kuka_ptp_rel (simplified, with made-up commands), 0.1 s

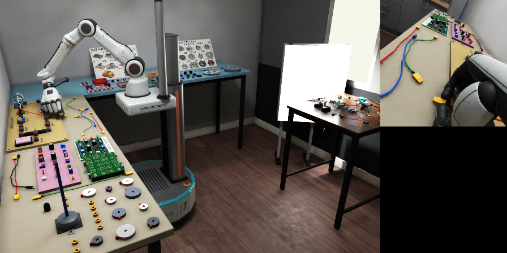R joints 23 40 99 -111 -86 79, 533 -34 851, -17 19 -97, 16 97 16, 1, tips 24 49 154, 26 80 156, 9 62 103, -14 57 92, -30 56 83. Torso joints 529. Base. Camera 618 1889 1516, -41 -83 -39, -89 45 -2

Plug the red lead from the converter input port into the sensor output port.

PTP_REL {A1 -0.03, A2 -0.24, A3 0.14, A4 0.02, A5 -0.07, A6 0.12}
GRIP(0.0)
SET_thumb({thumb_x 0.2, thumb_y 1.6, thumb_z -0.6})
SET_index({index_x 0.5, index_y -1.9, index_z -0.5})
SET_middle({middle_x 0.0, middle_y 0.4, middle_z -1.4})
SET_ring({ring_x 0.0, ring_y 0.1, ring_z -2.1})
SET_little({little_x 0.3, little_y 0.9, little_z -2.1})
